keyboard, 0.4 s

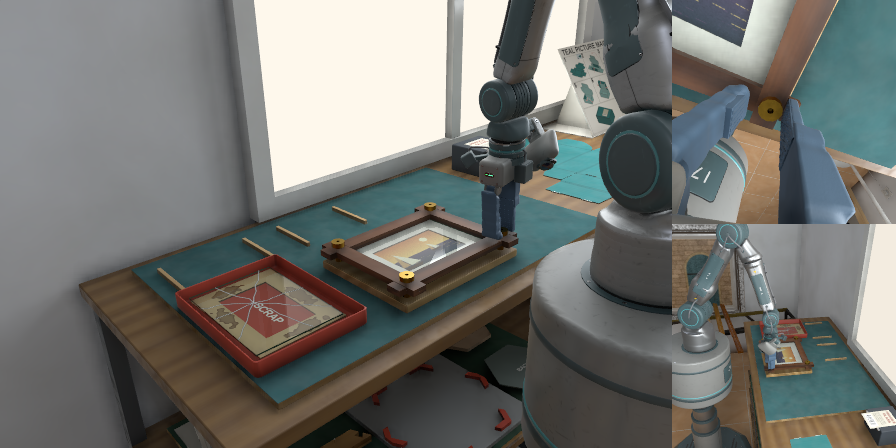R 299 481 1044, 5 100 4, 69 -6 72, 38. Base. Camera 557, -2 40 91, 100 6 0

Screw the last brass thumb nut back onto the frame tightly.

> a11 r44 s10 k1 q18
